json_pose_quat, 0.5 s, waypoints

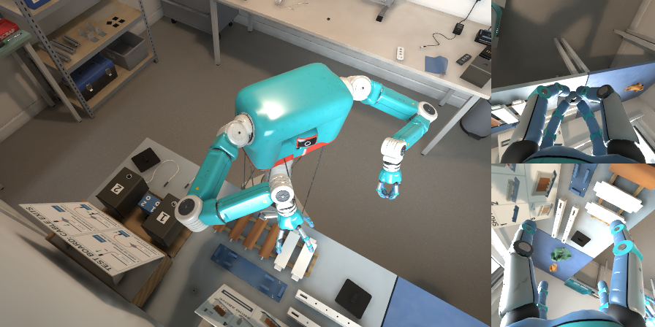R 444 -243 361, 49 9 -87, -18 98 0, 126, tips 0 -73 123, 72 0 123, 0 72 123, -72 0 123. L 432 226 233, 48 -8 -87, 19 98 1, 19, tips 0 16 122, 16 0 122, 0 -17 122, -17 0 122. Base. Camera 647 -548 1337, -46 25 -85, 45 89 2
{"right": {"position": [0.444, -0.243, 0.361], "rotation": [0.257, -0.090, 0.962, 0.023], "gripper": 0.126, "thumb": [0.000, -0.073, 0.123], "index": [0.072, 0.000, 0.123], "middle": [0.000, 0.072, 0.123], "ring": [-0.072, 0.000, 0.123]}, "left": {"position": [0.432, 0.226, 0.233], "rotation": [0.251, 0.093, 0.963, -0.019], "gripper": 0.019, "thumb": [0.000, 0.016, 0.122], "index": [0.016, 0.000, 0.122], "middle": [0.000, -0.017, 0.122], "ring": [-0.017, 0.000, 0.122]}, "base": [0.000, 0.000, 0.000]}

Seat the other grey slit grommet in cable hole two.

{"right": {"position": [0.442, -0.243, 0.361], "rotation": [0.258, -0.090, 0.962, 0.024]}, "left": {"position": [0.432, 0.227, 0.233], "rotation": [0.252, 0.093, 0.963, -0.019], "gripper": 0.005, "thumb": [0.000, 0.011, 0.120], "index": [0.011, 0.001, 0.120], "middle": [-0.001, -0.009, 0.118], "ring": [-0.010, 0.001, 0.118]}, "base": [0.001, -0.001, 0.010]}
